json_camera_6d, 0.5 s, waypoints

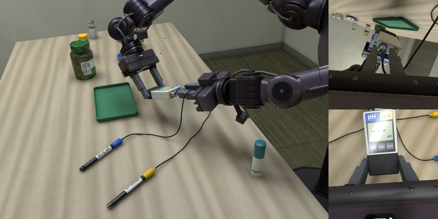R -30 -55 971, 48 88 -9, -73 33 -60, 54. L 59 -50 888, -65 -4 76, -62 60 -50, 21. Camera 565, -5 -84 -54
{"right": {"position": [-0.030, -0.055, 0.971], "rotation": [0.496, -0.353, -0.793, -0.726, 0.332, -0.602], "gripper": 0.054}, "left": {"position": [0.059, -0.050, 0.888], "rotation": [0.436, 0.797, 0.418, -0.624, 0.602, -0.499], "gripper": 0.021}}

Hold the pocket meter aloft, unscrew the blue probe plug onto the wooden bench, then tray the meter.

{"right": {"position": [-0.030, -0.056, 0.971], "rotation": [0.495, -0.355, -0.793, -0.727, 0.332, -0.602], "gripper": 0.044}, "left": {"position": [0.056, -0.049, 0.892], "rotation": [0.412, 0.817, 0.404, -0.636, 0.575, -0.514], "gripper": 0.000}}
